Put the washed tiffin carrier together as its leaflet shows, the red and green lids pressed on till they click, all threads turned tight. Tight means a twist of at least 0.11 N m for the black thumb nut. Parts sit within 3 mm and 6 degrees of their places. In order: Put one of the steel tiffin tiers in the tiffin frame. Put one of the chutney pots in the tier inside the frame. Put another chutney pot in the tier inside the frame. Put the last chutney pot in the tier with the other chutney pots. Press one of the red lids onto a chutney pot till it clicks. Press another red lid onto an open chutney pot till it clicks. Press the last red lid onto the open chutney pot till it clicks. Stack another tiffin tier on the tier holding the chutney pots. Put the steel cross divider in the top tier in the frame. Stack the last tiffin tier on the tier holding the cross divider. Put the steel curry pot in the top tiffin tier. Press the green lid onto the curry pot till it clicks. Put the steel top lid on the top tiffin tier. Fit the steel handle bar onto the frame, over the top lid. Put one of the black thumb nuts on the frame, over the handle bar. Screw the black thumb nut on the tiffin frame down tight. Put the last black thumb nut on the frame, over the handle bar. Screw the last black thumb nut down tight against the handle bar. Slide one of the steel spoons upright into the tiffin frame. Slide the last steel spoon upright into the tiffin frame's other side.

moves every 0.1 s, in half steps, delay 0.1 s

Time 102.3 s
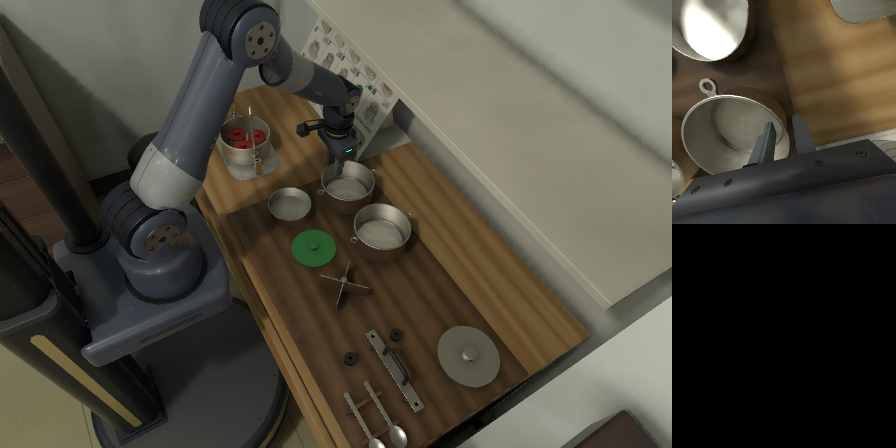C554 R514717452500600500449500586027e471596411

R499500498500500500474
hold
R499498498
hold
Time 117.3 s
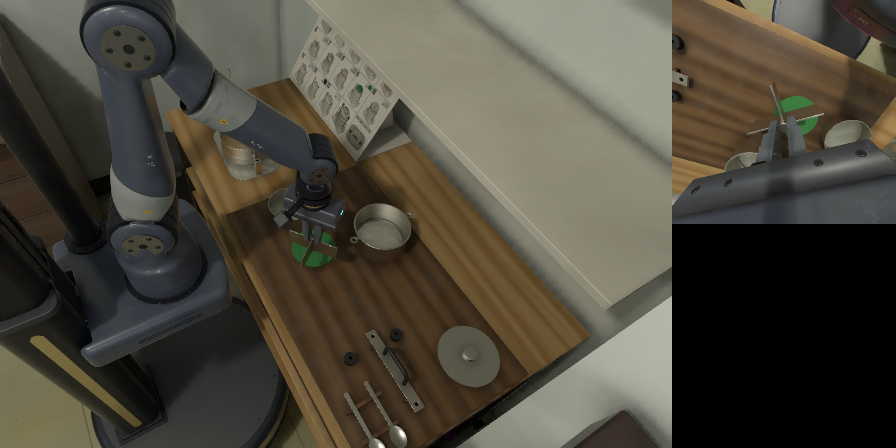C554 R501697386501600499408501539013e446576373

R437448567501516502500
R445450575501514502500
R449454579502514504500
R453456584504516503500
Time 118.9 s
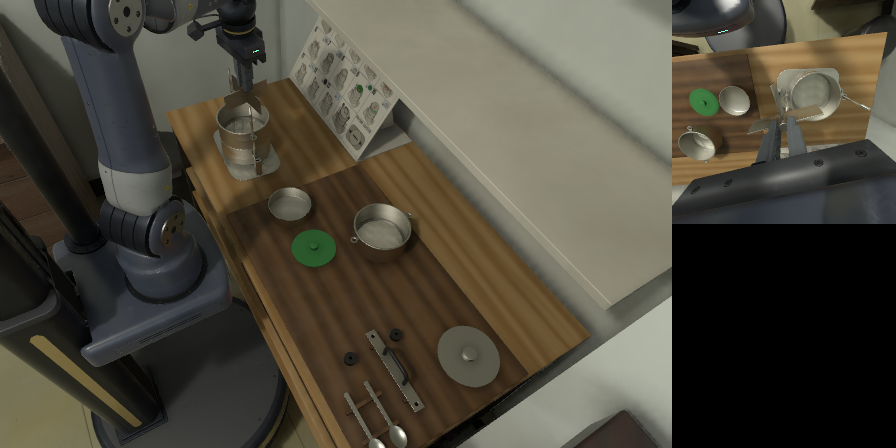C554 R461660461501600499436501577013e433575383

R464510583503520501500
R476550558503520501500
R487584533503520501500
R496596511500516500500
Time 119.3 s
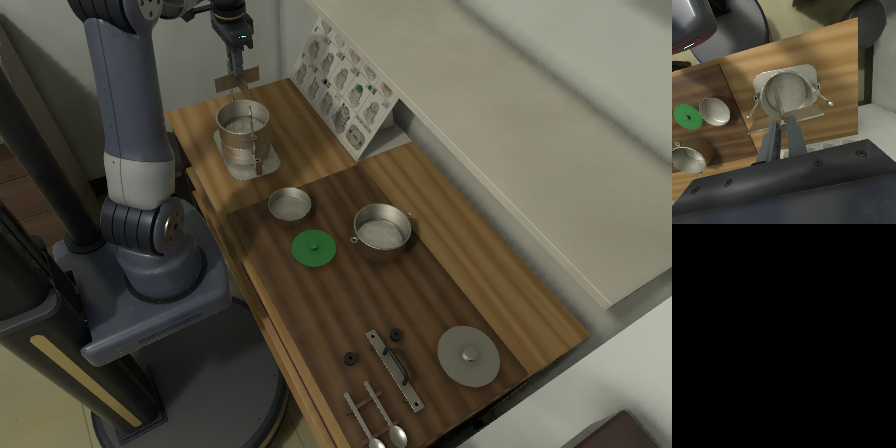C554 R454666477500600499448501585013e435579397

R500594500500514500500
R501578497502510499500
R501562497502506499500
R501554497
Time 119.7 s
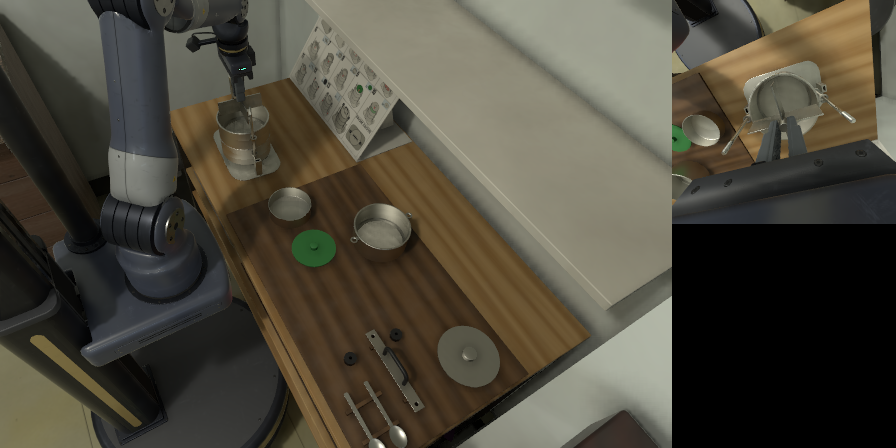C554 R454685478501600500456501590013e437582406

R501550497
R501542497
R501534497
R501518497
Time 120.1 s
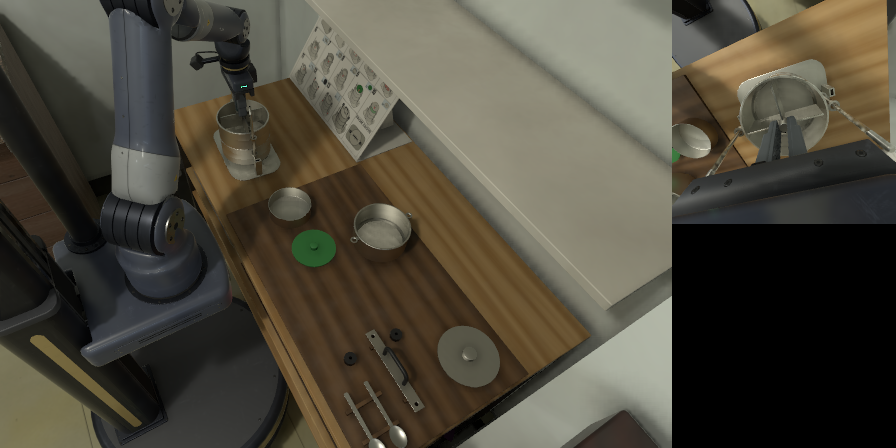C554 R454696477501600499456501590013e438585411

R501504497
hold
hold
hold
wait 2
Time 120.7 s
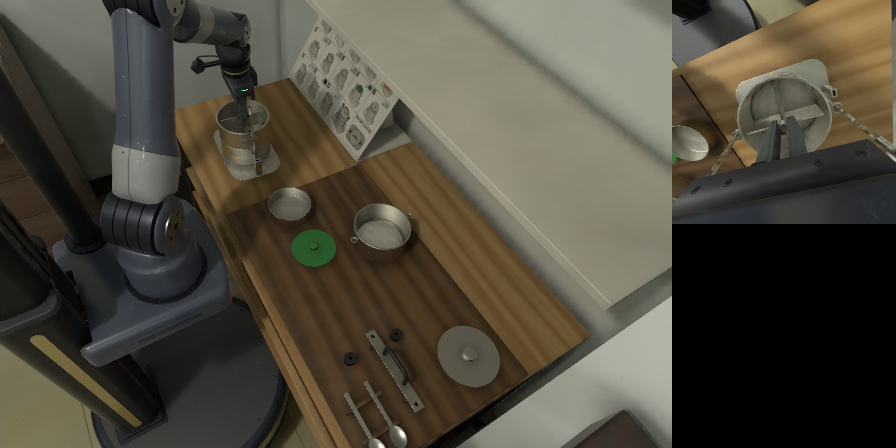C554 R454697477501600500456501590013e438585412

R501498497
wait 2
R503506496501500502500
R504514498
R504518498
R501516497
R499512498
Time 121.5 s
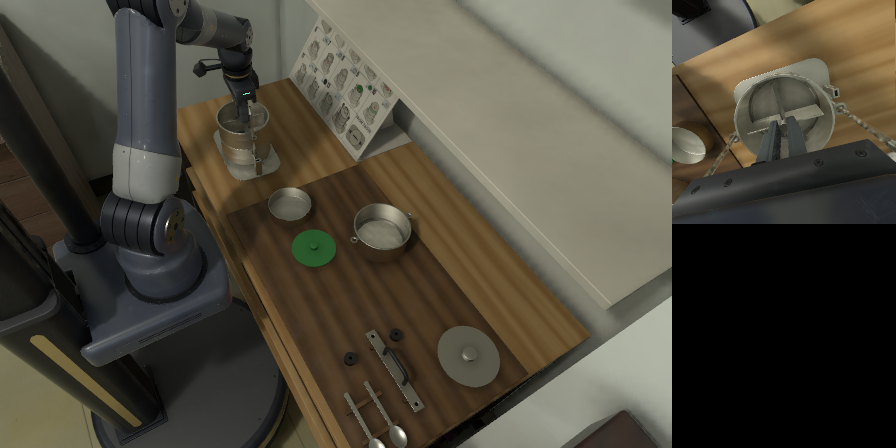C554 R455700477500600500456500590013e439586414

R499508498
hold
hold
hold
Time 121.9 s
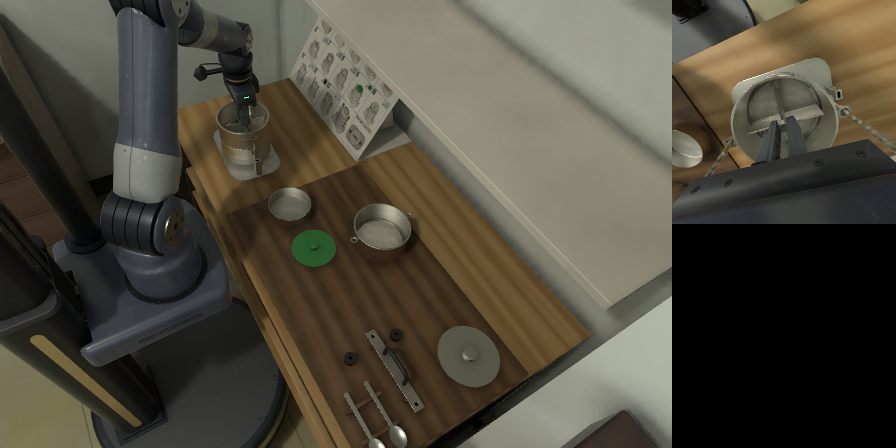C554 R455702477500600500456500590013e439587415

R501498497502500499518
hold
hold
hold
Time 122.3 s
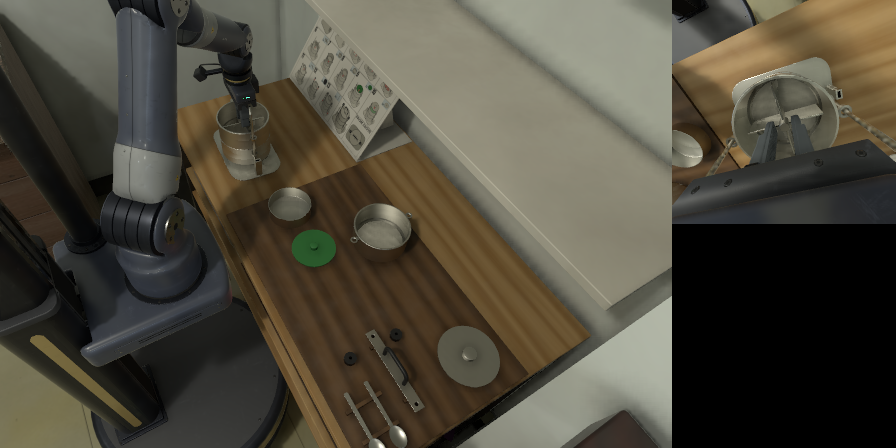C554 R455702477500600501456500590028e439587415

R500496500
R501480497
R506462493
R518442483500498500500
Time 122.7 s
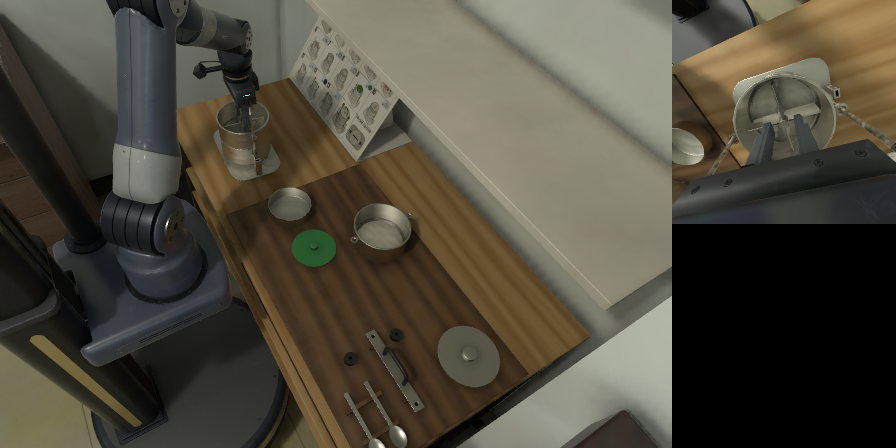C554 R455699477500600501456500590031e439586414

R534432473
R554438459500498500500
R570454447
R581484438498496501500
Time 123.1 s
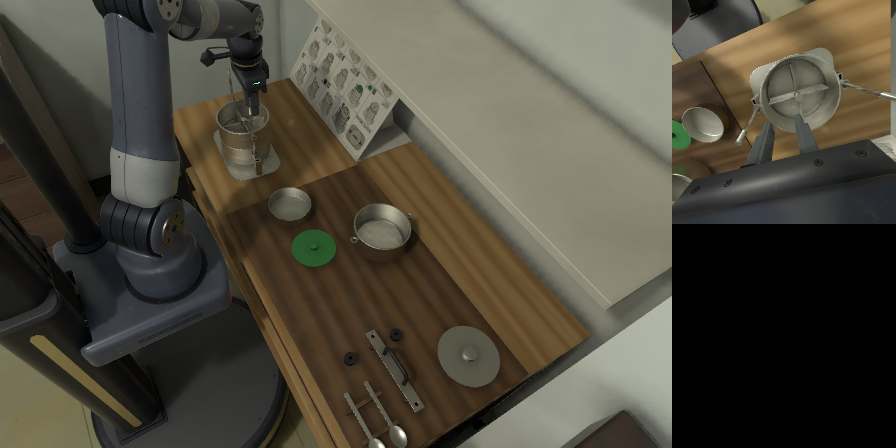C554 R464686470500600501455499589031e439581404

R585510436
R585526436499498498500
R585532436499498498500
R583534437499498498500
